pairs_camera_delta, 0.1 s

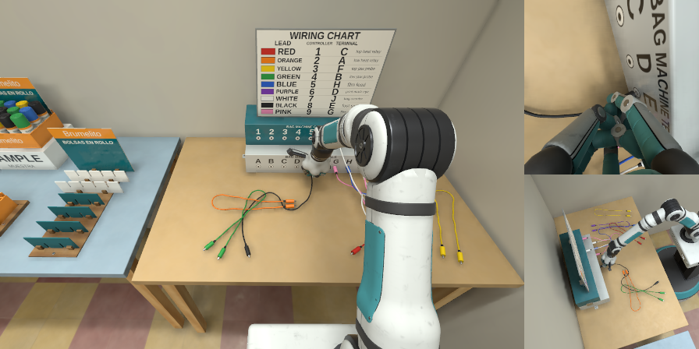R 194 0 958, 0 44 90, 95 -28 13, 12, tips 0 24 107, 6 -7 148, 1 10 148, 4 -7 126, 22 9 80. Base. Head 0 45. Camera 1557, 0 -71 -71

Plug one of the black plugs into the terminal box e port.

position x=+0 y=-9 z=+4 rotation rx=+0.5 ry=+0.0 rz=+0.0 grip=+7 thumb thumb_x=+0 thumb_y=+4 thumb_z=-8 index index_x=+1 index_y=+8 index_z=-1 middle middle_x=+5 middle_y=-6 middle_z=+0 ring ring_x=+6 ring_y=-7 ring_z=-11 little little_x=-2 little_y=-2 little_z=+13 | base forward=+0 left=+0 turn_left=+0.0
